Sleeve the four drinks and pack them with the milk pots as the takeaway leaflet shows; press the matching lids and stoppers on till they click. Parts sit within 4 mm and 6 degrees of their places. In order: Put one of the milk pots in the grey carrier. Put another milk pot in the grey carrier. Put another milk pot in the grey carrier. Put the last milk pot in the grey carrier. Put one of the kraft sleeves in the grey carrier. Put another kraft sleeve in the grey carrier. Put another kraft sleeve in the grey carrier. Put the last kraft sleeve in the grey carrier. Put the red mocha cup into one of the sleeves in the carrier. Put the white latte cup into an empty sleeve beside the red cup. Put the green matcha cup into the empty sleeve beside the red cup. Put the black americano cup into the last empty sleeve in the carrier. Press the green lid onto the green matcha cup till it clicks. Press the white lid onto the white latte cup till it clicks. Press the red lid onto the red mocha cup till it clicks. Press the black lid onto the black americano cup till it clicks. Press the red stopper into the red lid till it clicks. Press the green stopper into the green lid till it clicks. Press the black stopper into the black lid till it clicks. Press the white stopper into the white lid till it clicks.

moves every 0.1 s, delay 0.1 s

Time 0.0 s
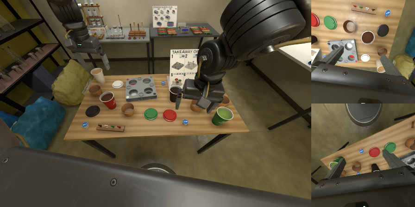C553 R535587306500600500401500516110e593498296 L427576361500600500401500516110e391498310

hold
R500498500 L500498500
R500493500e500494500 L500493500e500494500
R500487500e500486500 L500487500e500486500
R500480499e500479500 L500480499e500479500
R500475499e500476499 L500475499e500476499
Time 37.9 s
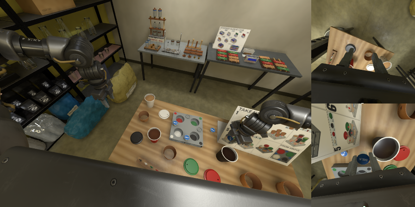C553 R610662302500600500488500401034e648565264 L433621342500600500519500598055e381530321

R471515525500538500500
R471514525500538500500
R471515524500538500500
R471515524501538500500
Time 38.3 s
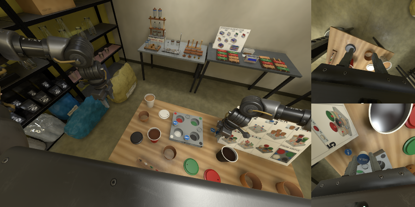C553 R598667312500600500440500420034e639571277 L433621342500600500519500598055e380530320

R470515525501538500500
R470515525500538500500
R474513522500534500500e473514522
R480510517501526500500e479510516
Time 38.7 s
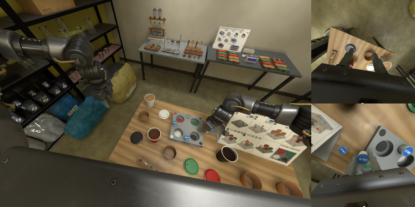C553 R585674323500600499406500466034e626580290 L433621342500600500519500598055e380530321

R488506510501516500500
hold
hold
R501500500500500500500
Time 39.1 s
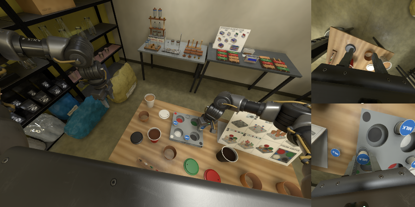C553 R581676326500600500401500485034e623581292 L433621342500600500519500598055e381530320

R500500500
R499501500
R500508500
R500516500
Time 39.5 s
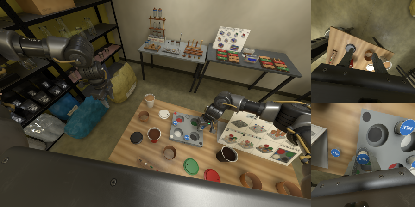C553 R580677326500600500401500485034e623581292 L433621342500600500519500598055e380530320

R501517499
R500511499
R500505500
hold
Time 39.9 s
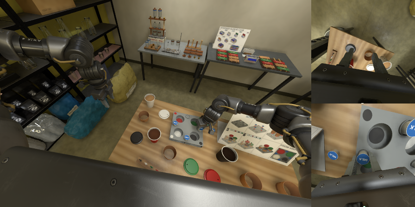C553 R581682326500600500401500485034e621585291 L433621342500600500519500598055e380530320

hold
hold
R500500500500501500521
hold
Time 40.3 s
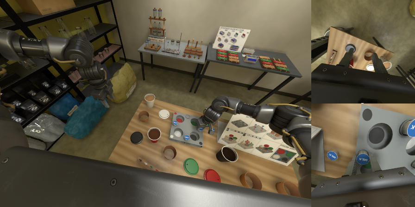C553 R581683326500600500401500485034e621585292 L433621342500600500519500598055e381530320

R500500500500500500500
hold
R500498499
R500488499499500500500
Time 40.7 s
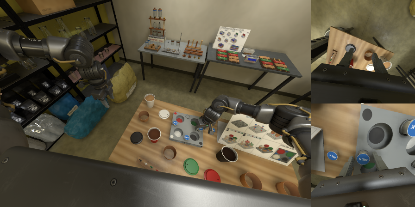C553 R581683326500600500401500486055e621585292 L433621342500600500519500598055e381530320

R501476500497499500500
R508464501496495499500e505470508
R517458501496489499500e509460507
R530458501496481499500e514452503
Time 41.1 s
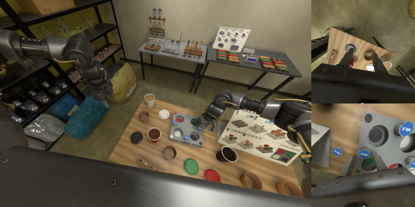C553 R582673326501600497402500481055e622580293 L433621342500600500519500598055e380530320

R539462501496474499500e516456497
R545466502496470498500e514460495
R544468502496471498500e511461495
R537477502496476498500e507470495
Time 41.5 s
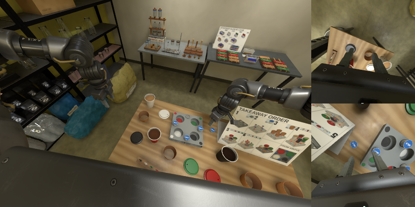C553 R597658327505600493414500449055e628562292 L433621342500600500519500598055e380530320

R527485502497482498500e504482498
R515494501498490498500e501493501
hold
hold
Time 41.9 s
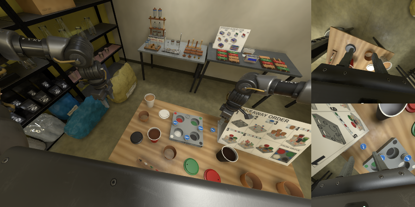C553 R607652327508599490427499431055e631553291 L433620342500600500519500598055e381530320

hold
hold
R500500499500500500491
hold
R500500500
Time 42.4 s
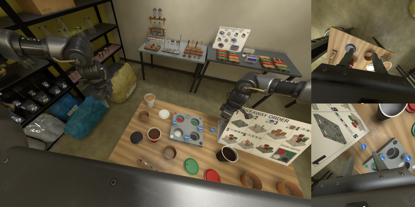C553 R607652327509599490427500431047e631553291 L433620342500600500519500598055e380529320

hold
R500508500
R501522500
R501536499
R501545500
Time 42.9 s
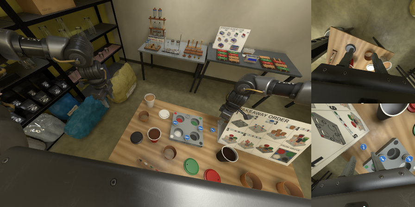C553 R607655328509599490427500431046e630555292 L433620342500600500519500598055e381529321

R500549500
R500550500e487531506
R500550500e486531504
R500550500e484532504
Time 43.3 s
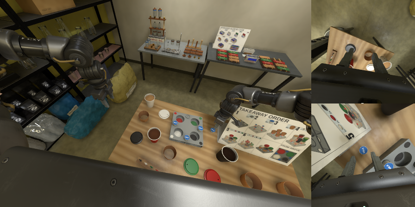C553 R607677327509599490427499431046e624571294 L433621342500600500519500598055e380529320

R500543499
R500529500
R500514500
R499506500
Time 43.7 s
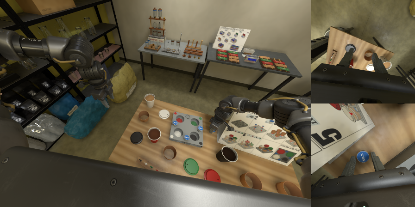C553 R607692327509599490427499431046e620580295 L433621342500600500519500598055e380530320

hold
hold
R500499500
hold
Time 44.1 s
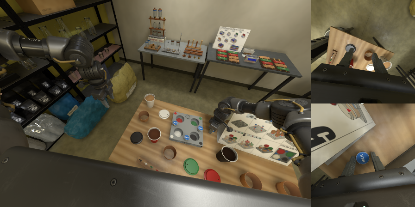C553 R607693327509599490427500431046e620580295 L433621342500600500519500598055e381530320

hold
R500500500500500500484
hold
hold
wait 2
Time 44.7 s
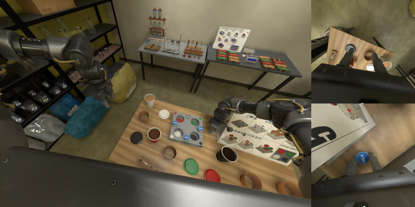C553 R607693328509599490427500431034e620580295 L433621342500600500519500598055e381530320

hold
R500493500501500500494
R500481500
R501465500
R500452499
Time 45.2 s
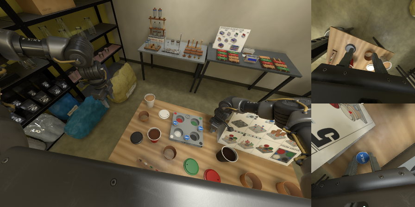C553 R607690328509599491427500431034e621578294 L433621342500600500519500598055e380530320

R500443499e516460497
R500440499
R500440499
R499440500
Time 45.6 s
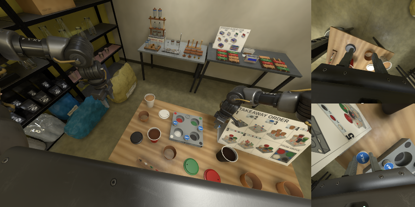C553 R607669327509599492427501431034e628564293 L433621342500600500519500598055e380530320

R492446506499497500500e500464502
R478459513499493500500e484466515
R465480521499489499500e470478527
R459507525499487499500e462499532
